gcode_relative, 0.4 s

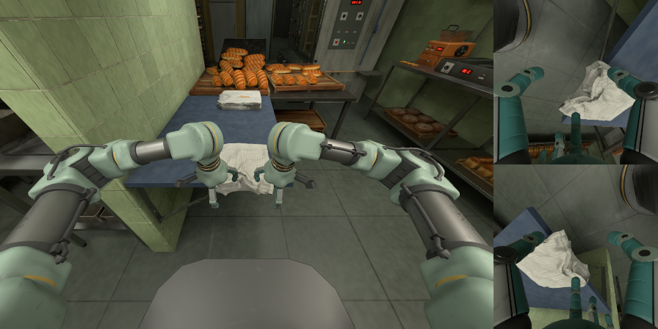R 470 -94 128, 26 0 -97, -48 87 -13, 107, tips 0 -61 147, 53 31 147, -54 31 147. L 471 98 129, 26 0 -97, 49 86 13, 107, tips 0 61 147, 53 -31 147, -53 -31 147. Base. Head 0 42. Camera 110 -1 561, 74 0 -67, 0 -100 0

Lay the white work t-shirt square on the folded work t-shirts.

T1 G91 G1 X1.0 Y1.2 Z-8.1 A0.0 B-5.5 C0.5 S107.1
T2 G91 G1 X0.3 Y1.2 Z-8.2 A-0.1 B-5.7 C0.5 S106.1
